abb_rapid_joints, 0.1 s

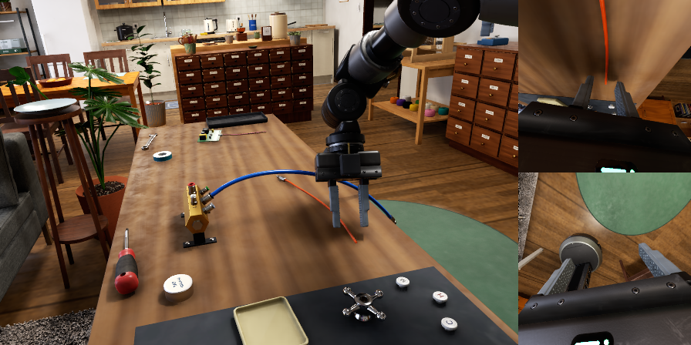R joints -24 135 34 112 -74 37 140, 434 -415 297, 0 0 -100, 0 -100 0, 110. L joints 100 -1 -142 66 -79 31 86, 560 254 28, -25 43 -87, -86 -50 0, 37. Torso joints 670. Camera 356 834 379, 52 -77 -38, -84 -54 -6
T_ROB_R: MoveAbsJ [-24.1,134.6,34.4,112.3,-74.4,37.2,140.3], vmax, fine, tool0;
T_ROB_R: g_MoveTo 110.0;
T_ROB_L: MoveAbsJ [99.9,-0.6,-141.6,65.5,-78.7,31.1,86.2], vmax, fine, tool0;
T_ROB_L: g_MoveTo 36.9;
Set_torso [670.1];

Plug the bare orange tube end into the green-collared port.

T_ROB_L: MoveAbsJ [99.7,-0.5,-141.5,65.5,-78.4,30.7,86.4], vmax, fine, tool0;
T_ROB_L: g_MoveTo 36.4;
